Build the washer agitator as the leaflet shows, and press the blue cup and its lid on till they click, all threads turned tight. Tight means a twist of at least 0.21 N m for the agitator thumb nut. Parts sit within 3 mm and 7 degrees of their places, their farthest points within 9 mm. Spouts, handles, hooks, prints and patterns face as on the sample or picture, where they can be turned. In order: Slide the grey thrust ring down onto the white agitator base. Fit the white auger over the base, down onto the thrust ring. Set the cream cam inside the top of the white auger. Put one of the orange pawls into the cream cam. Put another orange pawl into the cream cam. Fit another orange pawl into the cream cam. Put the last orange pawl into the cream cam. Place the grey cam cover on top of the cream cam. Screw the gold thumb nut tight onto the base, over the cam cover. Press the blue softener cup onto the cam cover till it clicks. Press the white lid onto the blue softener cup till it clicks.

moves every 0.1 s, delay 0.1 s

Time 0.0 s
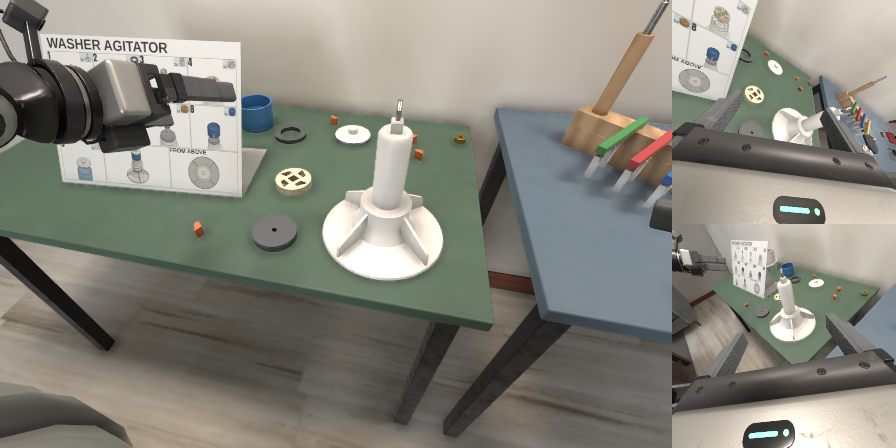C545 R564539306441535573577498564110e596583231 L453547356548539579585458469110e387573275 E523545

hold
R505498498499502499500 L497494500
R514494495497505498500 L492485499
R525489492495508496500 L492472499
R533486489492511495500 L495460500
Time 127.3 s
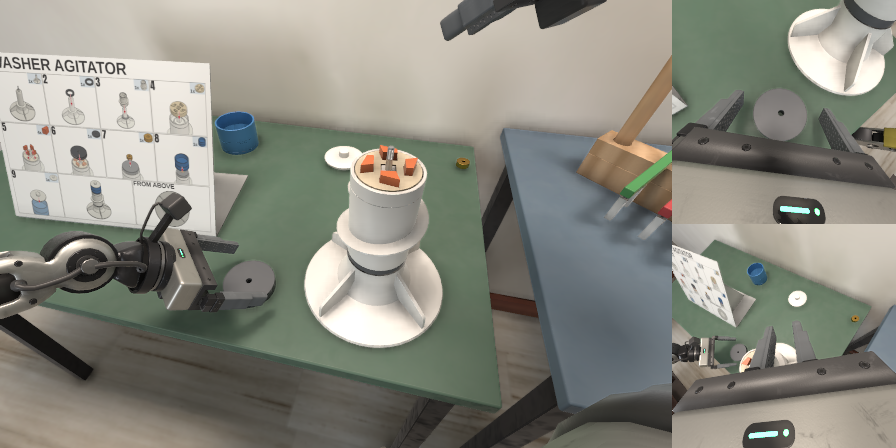C546 R529526352461564566586500551025e611523292 L462608332564565540553500415106e383547259 E478546

L502514501
L501508501
hold
hold
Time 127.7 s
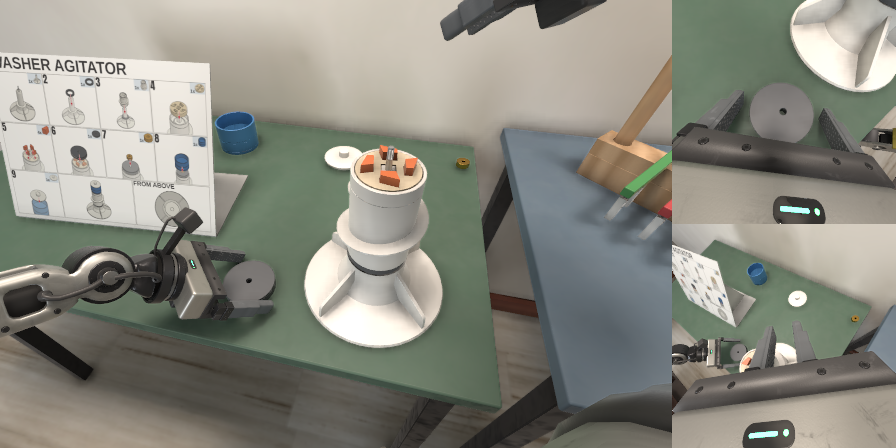C546 R529526352461564566586500551025e611523292 L463614333564565540553500415106e385551260 E478546

L499499500500500500473
hold
L500500500
hold
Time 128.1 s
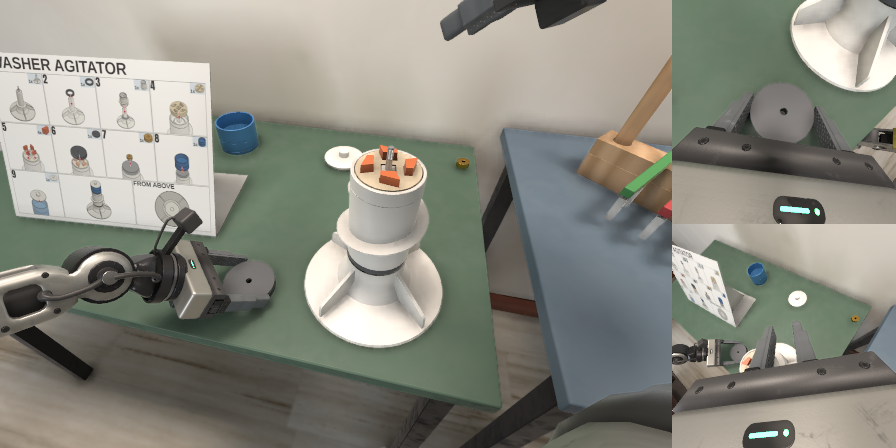C546 R529526352461564566586500551025e611523292 L463614333564565540553500415082e385551260 E478546

hold
hold
L501489500
L502477500
L507464499e496472505
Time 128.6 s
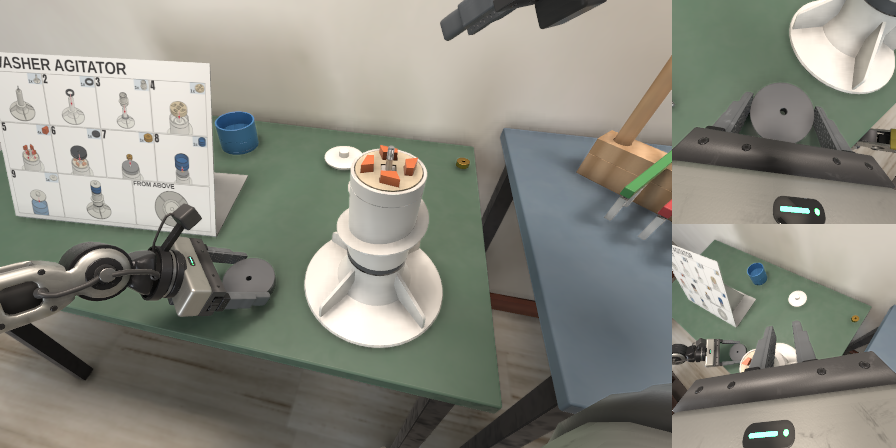C546 R529526352461564566586500551025e611523292 L463611333564565540553500415082e385549260 E478546

L513455499
L518447499
L521443498500501500500
L522441498
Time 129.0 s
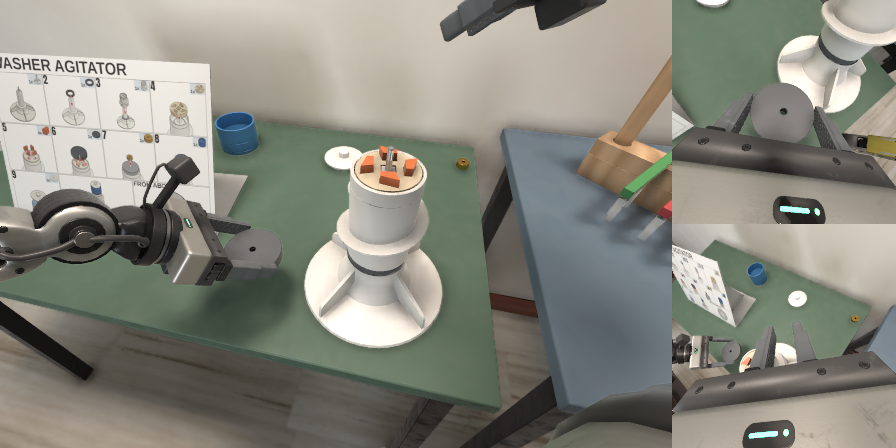C546 R529526352461564566586500551025e611523292 L469590332564566540553500415082e384536262 E478546

L523441498
L523441499e510465508
L523442499
L521447498
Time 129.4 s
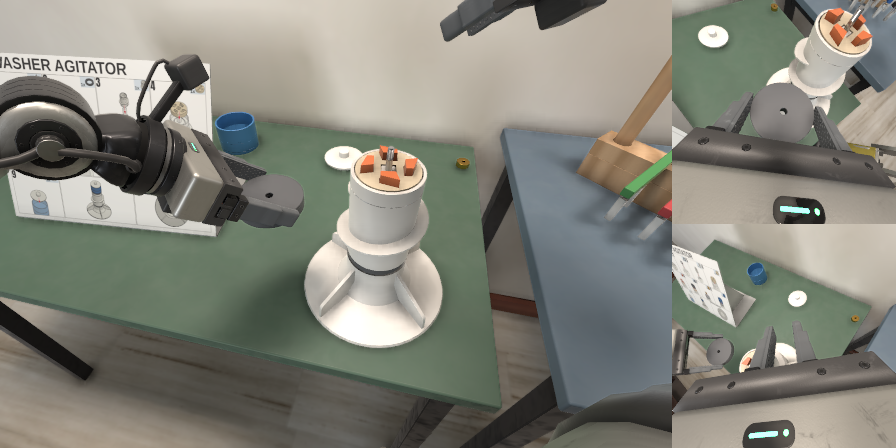C546 R529526352461564566586500551025e611523292 L479564332564566540552500415082e387521266 E478546

L519454499
L515465500
L510476500500500500500
L505488500
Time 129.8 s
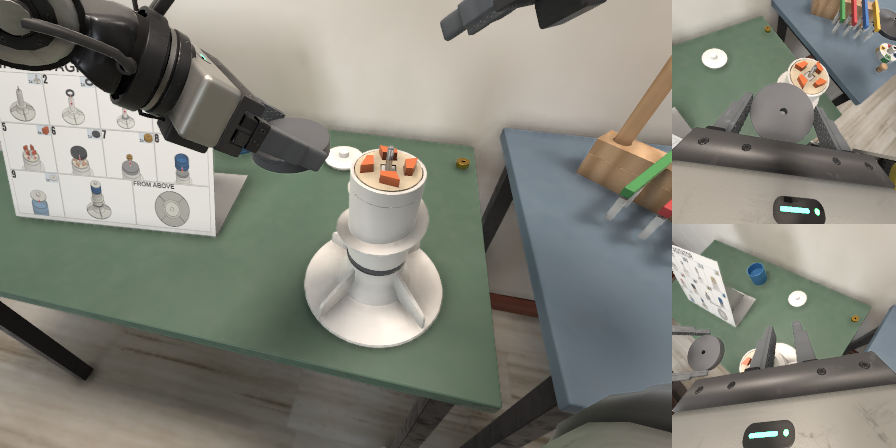C546 R529526352461564566586500551025e611523292 L487545331564566539552500415082e392510268 E478546

hold
hold
hold
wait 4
L511501502
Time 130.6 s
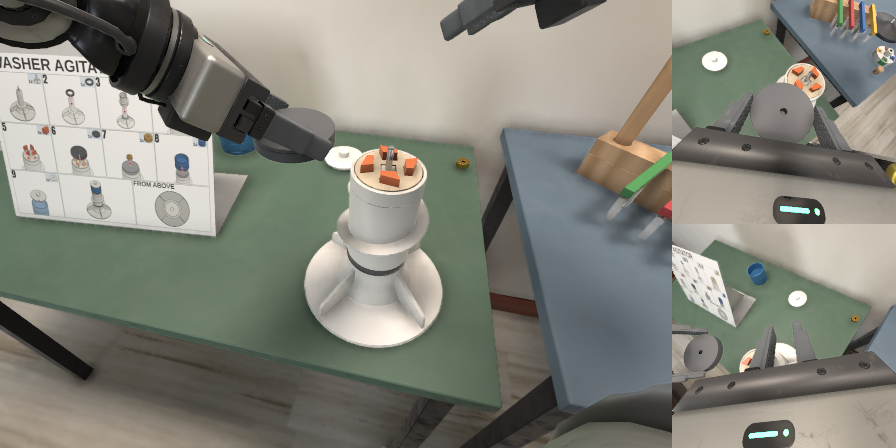C546 R529526352461564566586500551025e611523292 L488544331564566539552500415082e393509268 E478546

L522501504
L530501504
L533501504
L535501505e529489516
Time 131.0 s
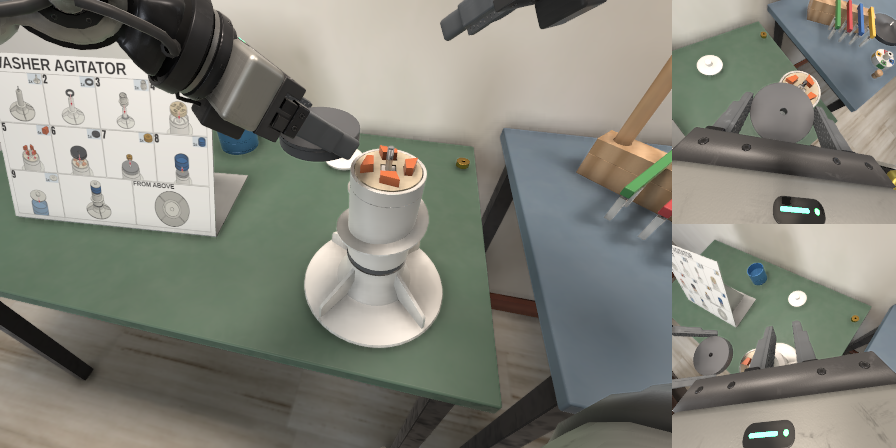C546 R529526352461564566586500551025e611523292 L496544332564566539552500415082e399507273 E478546

L534502505
L529507503
L522512502
L512512502
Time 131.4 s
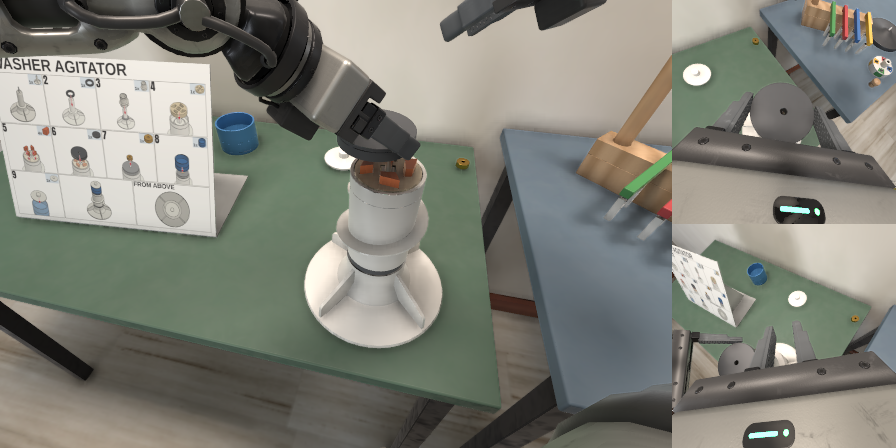C546 R529526352461564566586500551025e611523292 L510546334564566539552500415082e411504279 E478546

L504512501
R500500500 L500510500
L499508500
L499508500
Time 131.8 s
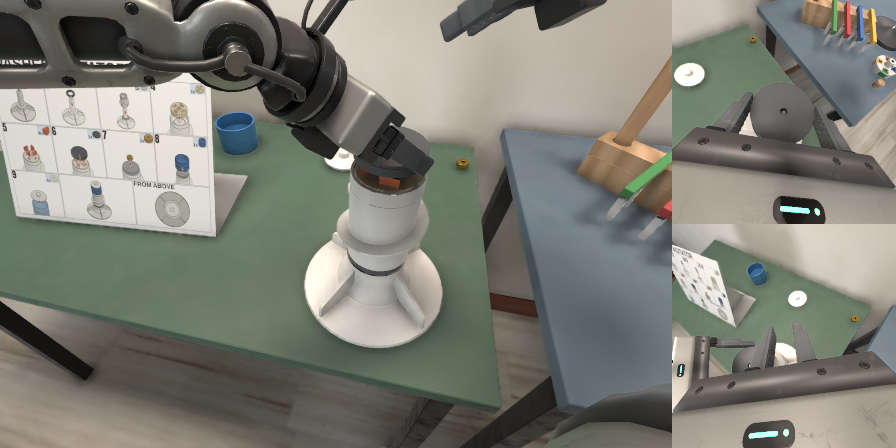C546 R529526352461564566586500551025e611523292 L514551335564566539552500415082e414506281 E478546

L499508500
L499512500
L500514500
L500515500
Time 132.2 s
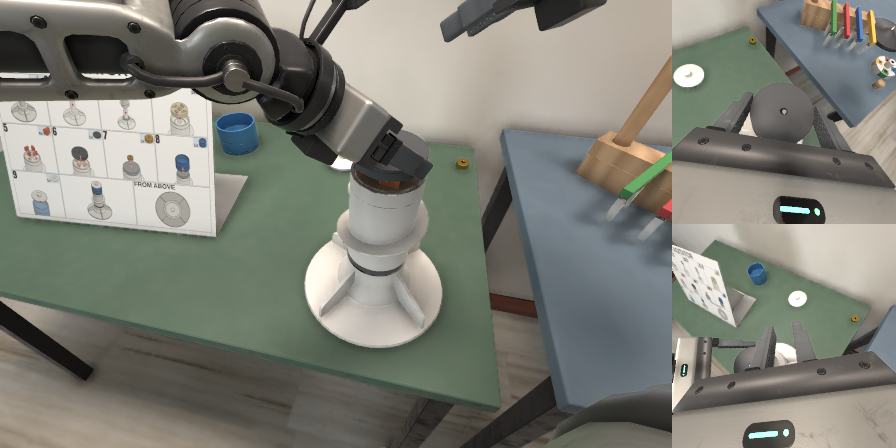C546 R529526352461564566586500551025e611523292 L514552335566564540552500415082e414507282 E478546

hold
L499515500
hold
L499513500
L499506500
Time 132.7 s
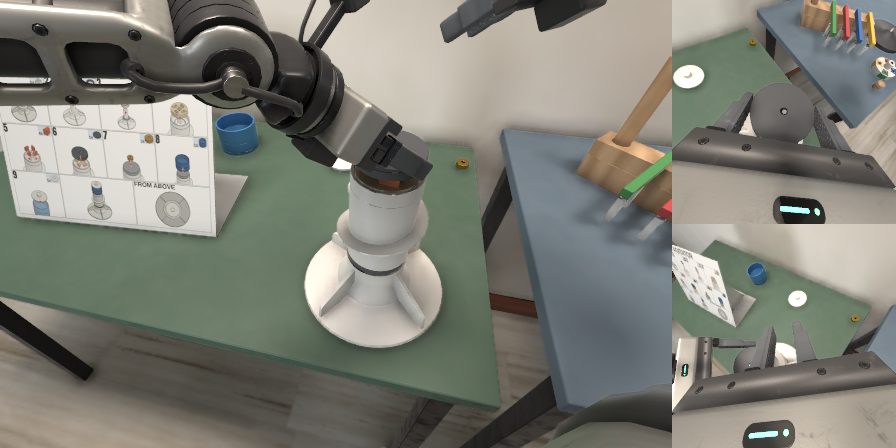C546 R529526352461564566586500551025e611523292 L514552335566563541552500415082e414507282 E478546

L499497500
L500486500
L498476500
L491481499
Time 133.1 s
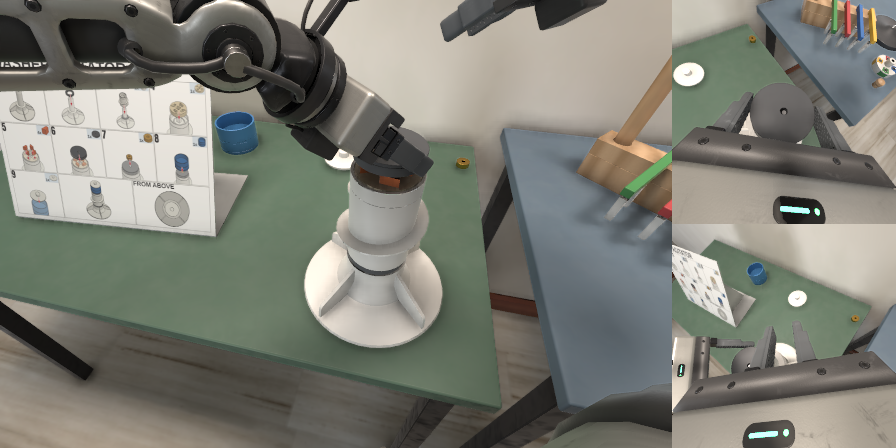C546 R529526352461564566586500551025e611523292 L514550334564566539552500415082e414506281 E478546

L482488498
L471494496
L462498494
L460500494
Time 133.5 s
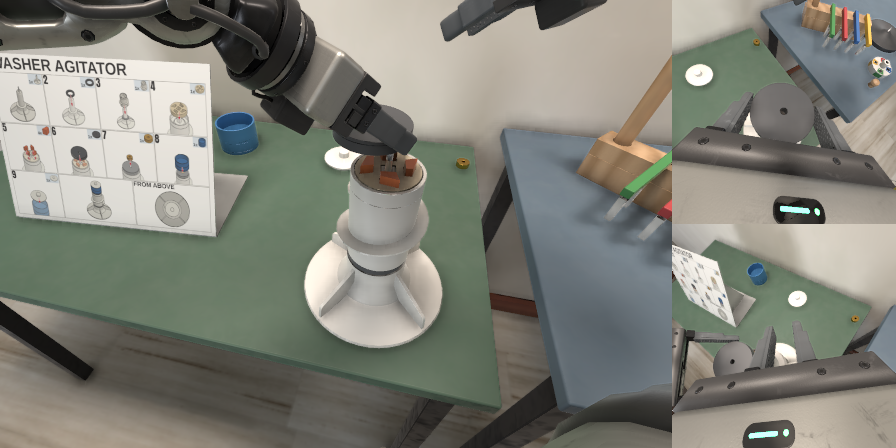C546 R529526352461564566586500551025e611523292 L506544334564566540552500415082e407505277 E478546

L463500495
L471501496e479504484
L480501497
L490500499
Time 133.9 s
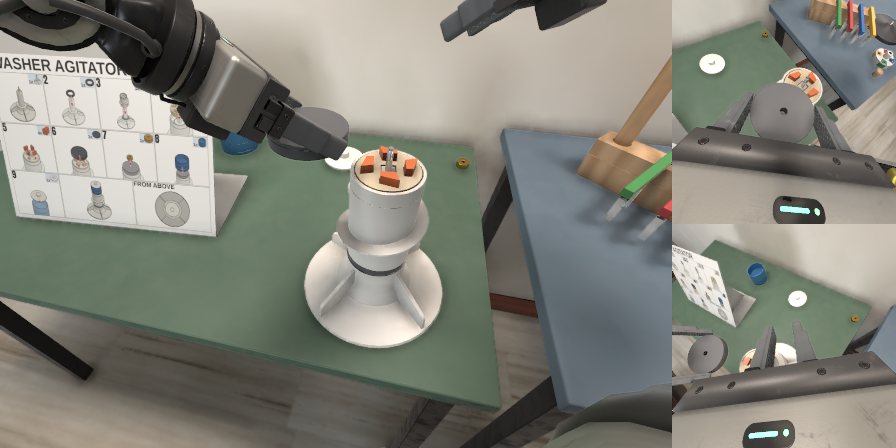C546 R529526352461564566586500551025e611523292 L490544332565565539552500415082e395508270 E478546

L497500500
hold
hold
hold
L511500502
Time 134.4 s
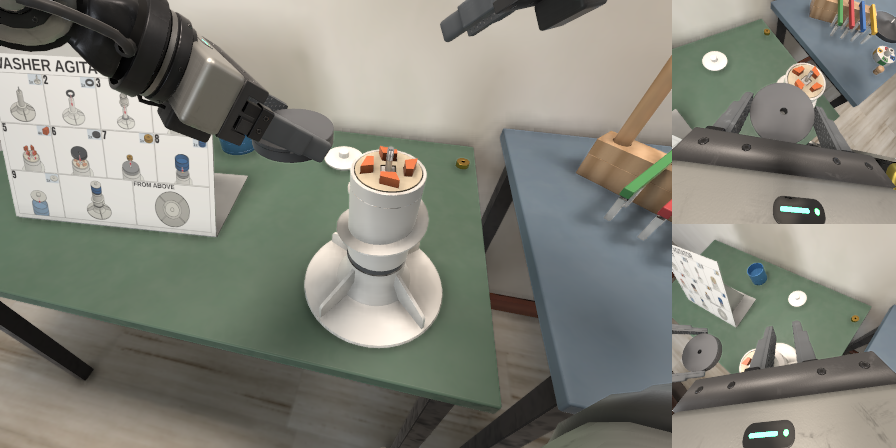C546 R529526352461564566586500551025e611523292 L487544331564566539552500415082e393509268 E478546

L523501503
L531502504
L533501504
L534500505
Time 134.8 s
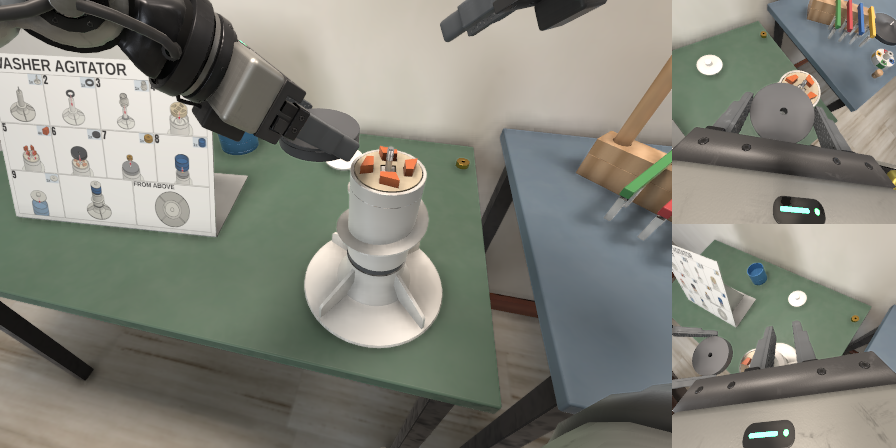C546 R529526352461564566586500551025e611523292 L496545332564566539552500415082e399507273 E478546

L534502505
L530507504
L523511502
L512513501
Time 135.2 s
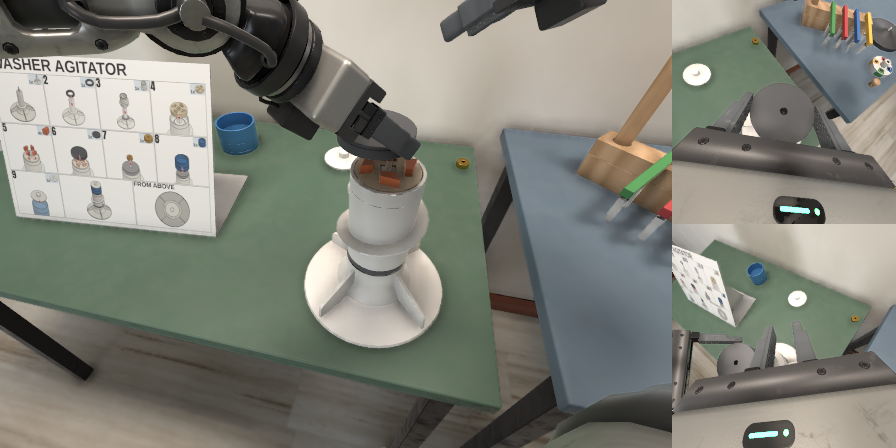C546 R529526352461564566586500551025e611523292 L511546334564566539552500415082e411505279 E478546

L504512500
L500510500
L499508500
L500508500
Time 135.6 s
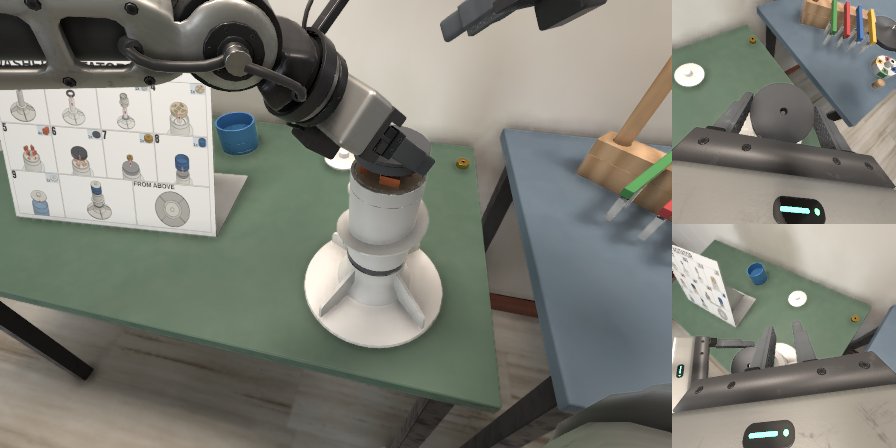C546 R529526352461564566586500551025e611523292 L514551334564566539552500415082e414506281 E478546

L500508500
L500508500
L500507500
Le501496499
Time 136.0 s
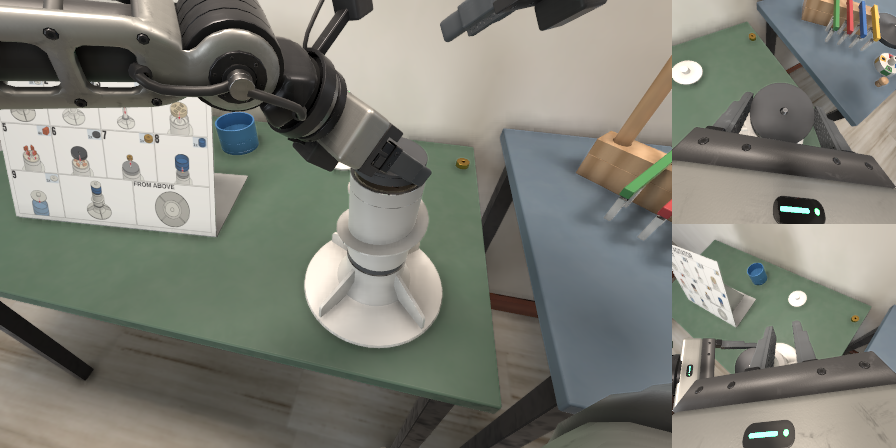C546 R529526352461564566586500551025e611523292 L514555335564566539552500415082e414508282 E478546

L500501500
hold
hold
L500501500500500500524
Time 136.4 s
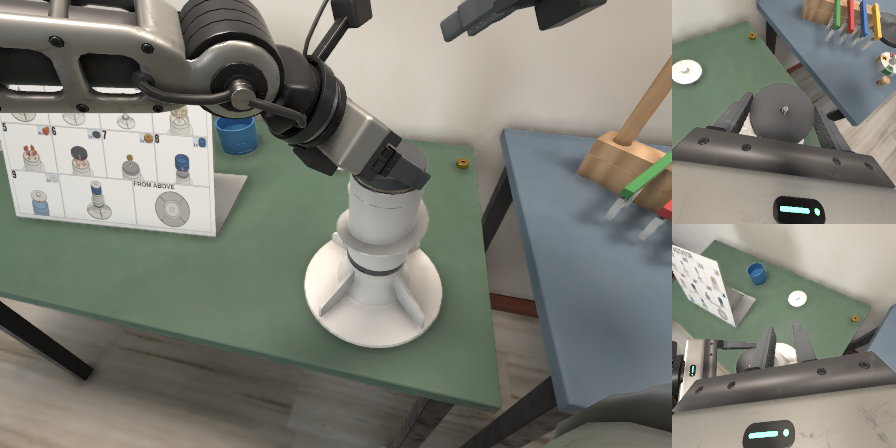C546 R529526352461564566586500551025e611523292 L514556335565565540552500415082e415507282 E478546

hold
L500500500
hold
L500503500
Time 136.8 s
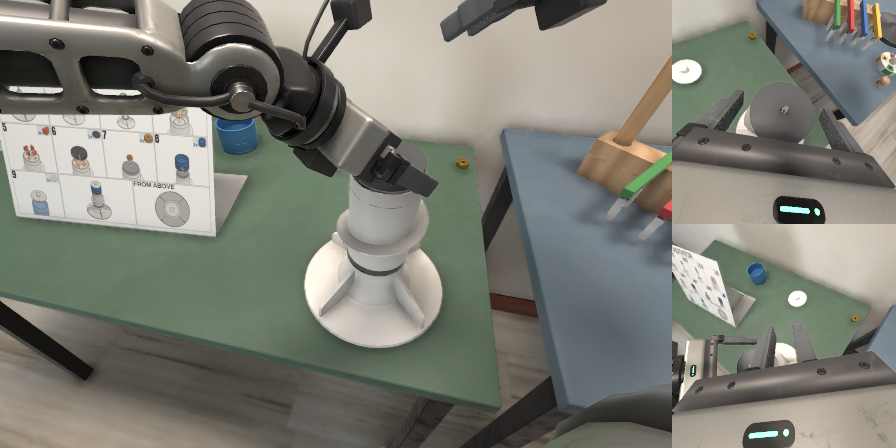C546 R529526352461564566586500551025e611523292 L514556334565565540552500415106e415507282 E478546

L502510501
L503515501
L502515501
L501511500
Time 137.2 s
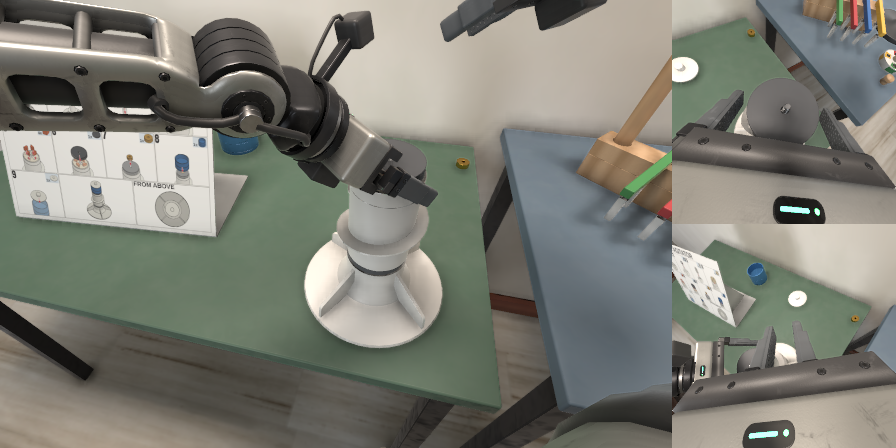C546 R529526352461564566586500551025e611523292 L515560335565565539552500415106e416508283 E478546

hold
hold
L500500500
L500500500500500500479
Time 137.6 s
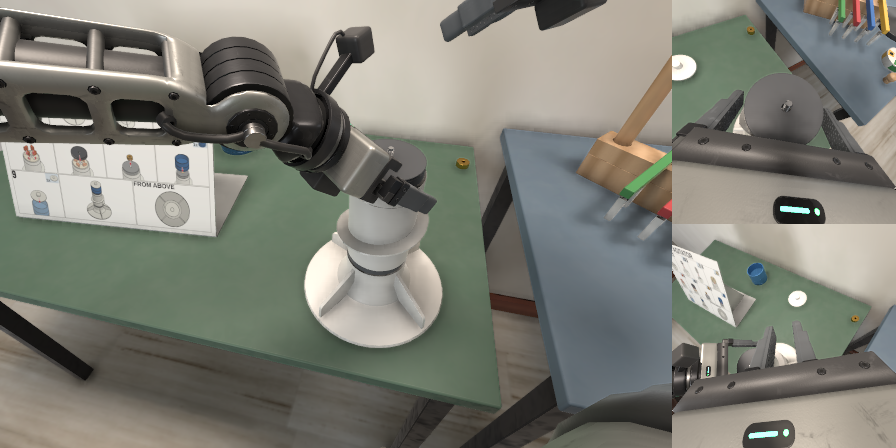C546 R529526352461564566586500551025e611523292 L515562335565565540552500415106e416509283 E478546

hold
hold
hold
L500500500500498500500
L500500501500493500500
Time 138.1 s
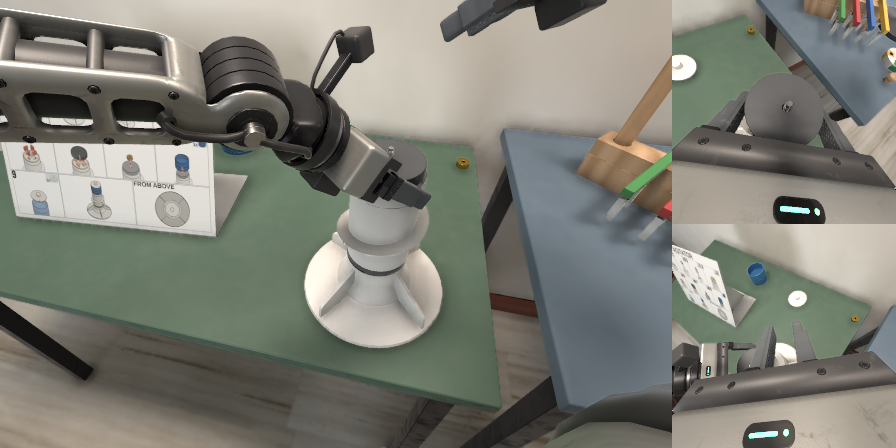C546 R529526352461564566586500551025e611523292 L515562335565565539552500415089e416509283 E478546

L499500501500490500500
L499500501500490500500
L499500501500492500500
hold
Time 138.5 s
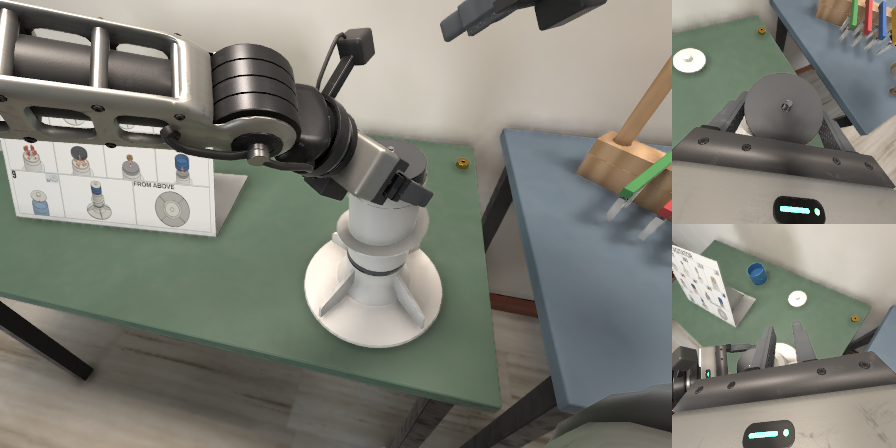C546 R529526352461564566586500551025e611523292 L515562335559565547562500422089e418506283 E478546

hold
hold
L500500500500500501516
hold
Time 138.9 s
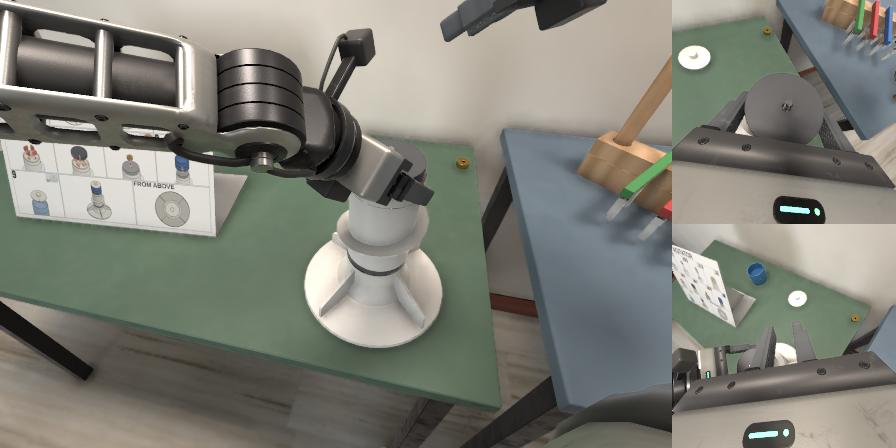C546 R529526352461564566586500551025e611523292 L515562335558565549565500424089e418506283 E478546

hold
hold
R499503505500501500500 L497498497
R498508514499503499500 L491494492
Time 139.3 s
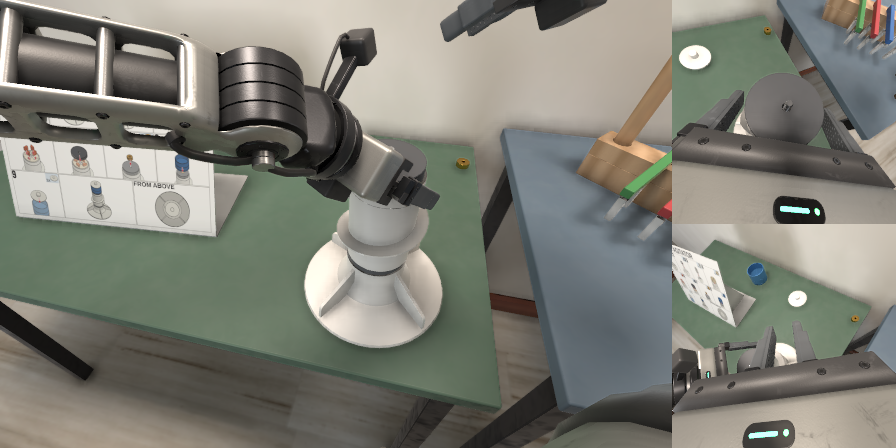C546 R529526352461564566586500551025e611523292 L514562335557566549565501424105e419506283 E478546

R496514526498507499504 L485491488
R495521536498510499500 L483491485e482490488
R498527543498511499505 L482490484e482489486
R502532547497513499500 L481489483e480490484
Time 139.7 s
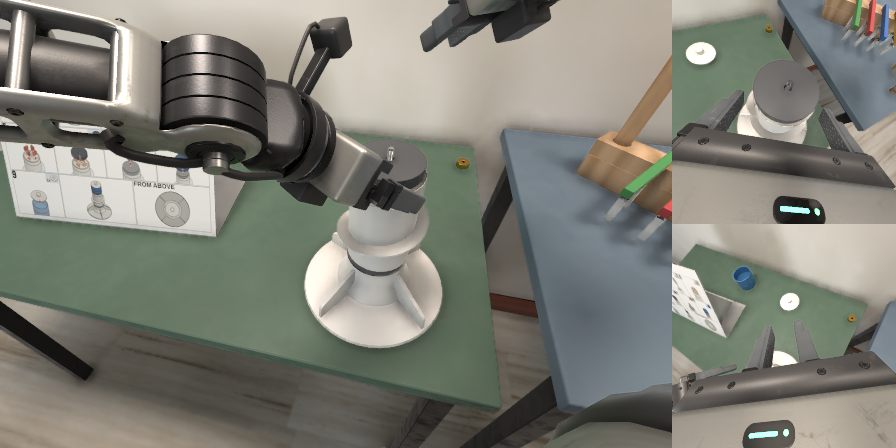C546 R528534365469567568591500541032e607522298 L508559329557565549565501424105e412503279 E478546

R507536548497514499503e484499519 L477486480e476490480
R512539546498514499500e486501515 L471482474e470488473
R519541541498514499500 L468481471e468487467
R524544537497514499500 L468482472499500500500e470490465
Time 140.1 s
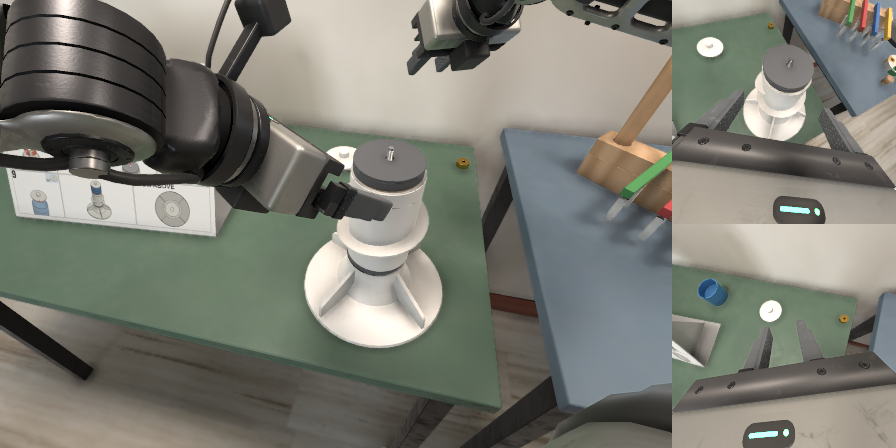C546 R532550385485570570598500521035e600522307 L496551319557565549565501424105e401498270 E478546

R528545533497514500505 L474485477e475493468
R531545530497514500500 L481489483
R534545527497514500503 L489493490
R536545524497514500500
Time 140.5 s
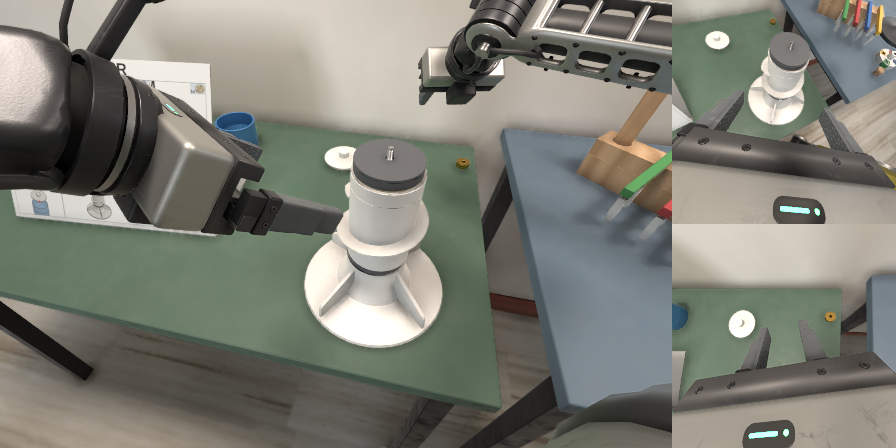C546 R545570399500574568600500500043e596526311 L486545311557566549565500424105e390495257 E478546

R538545521497513500500
R539546519497513500500 L500501500
R536543516497513500505
R532539513498512501500e488510509
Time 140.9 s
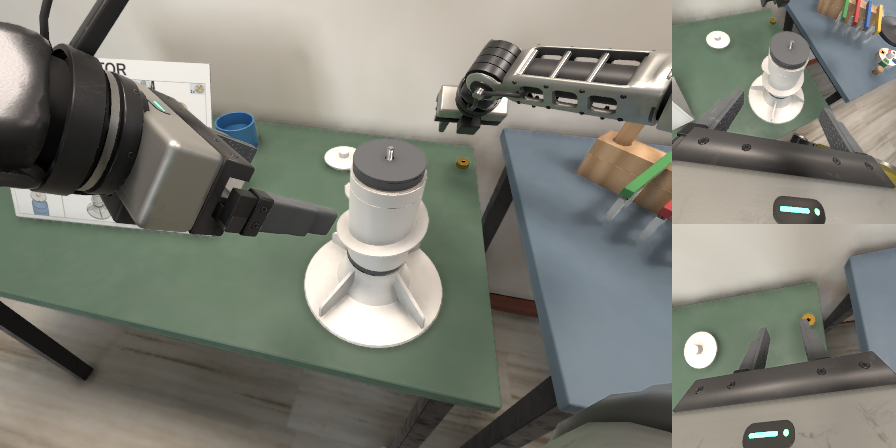C546 R561590408513577562598500480048e593532314 L485545310557566549565500424105e389495255 E478546

R525532510499510501503
R517524507499507500500
R509515503499504500500
R503506501
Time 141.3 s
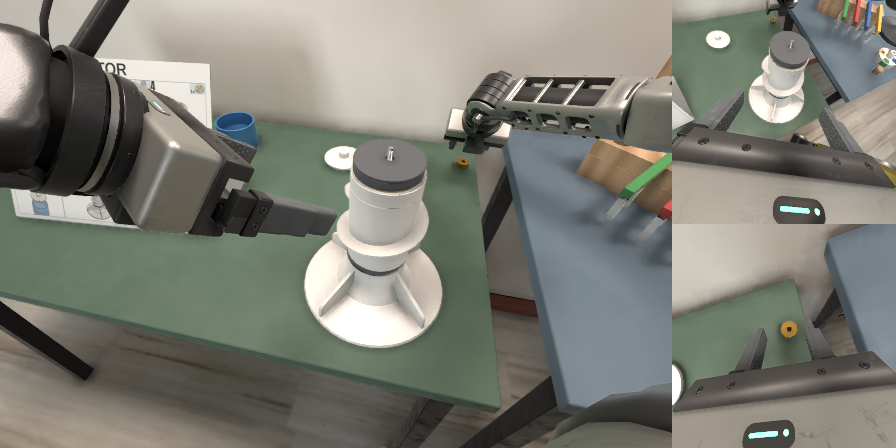C546 R571603412520579558595500468051e588536317 L485545310557566549565500424105e389495255 E478546

hold
hold
R501506503
R503513507
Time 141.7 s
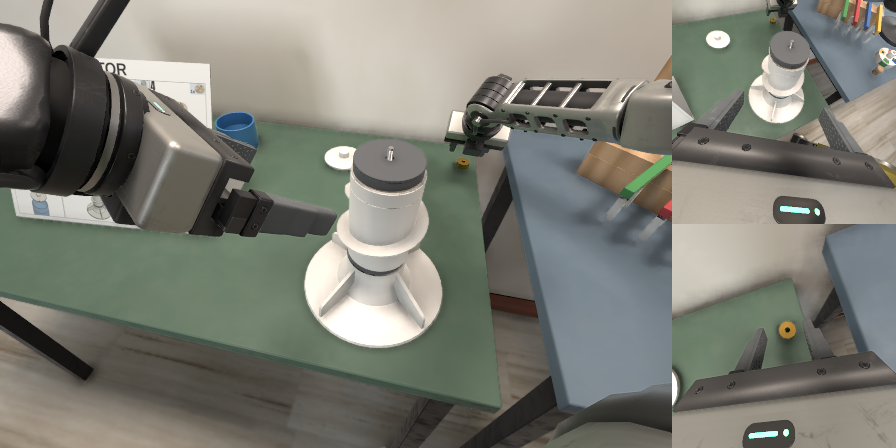C546 R571604412520579558594500467051e587537318 L485545310557566549565500424105e389495255 E478546

R503517507
R503517506500499500500
R501516503
R500513501
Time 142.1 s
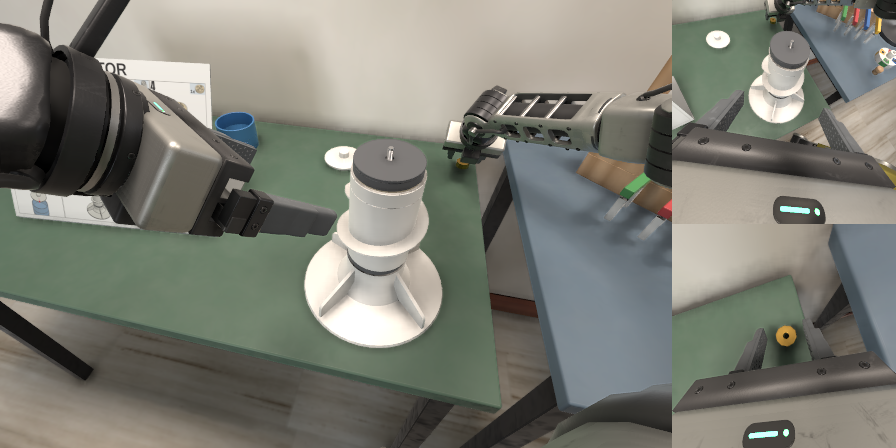C546 R573611415520579558595500467051e583540320 L485545310557566549565500424105e389495255 E478546

R500508500
hold
hold
R500500500500500500475
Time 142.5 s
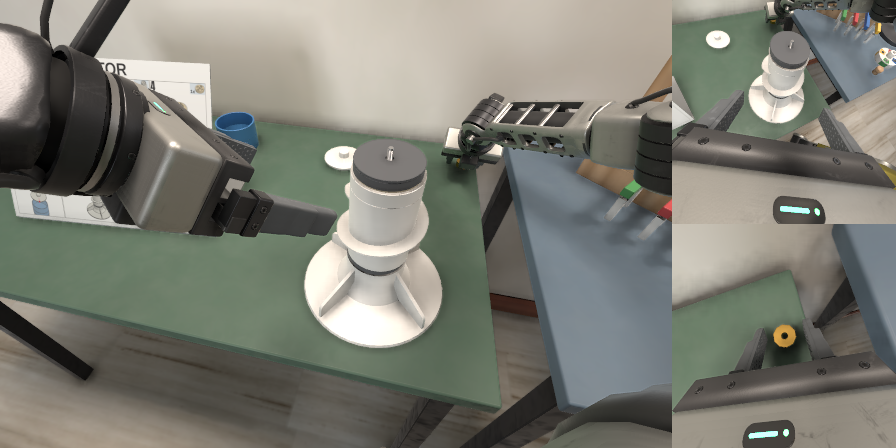C546 R573614415520579558595500468051e582542320 L485545310557566549565500424105e389495255 E478546

hold
hold
hold
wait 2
R498490500500499500500
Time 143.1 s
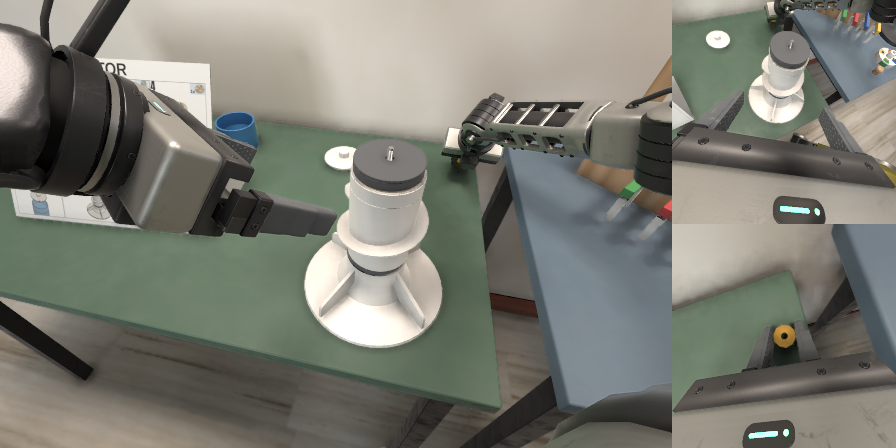C546 R573614415520579558595500468030e582542320 L485545310557566549565500424105e389495255 E478546

R496478498500496500500
R491467494500492500500
R484461490500488500500
R479455485500485500500
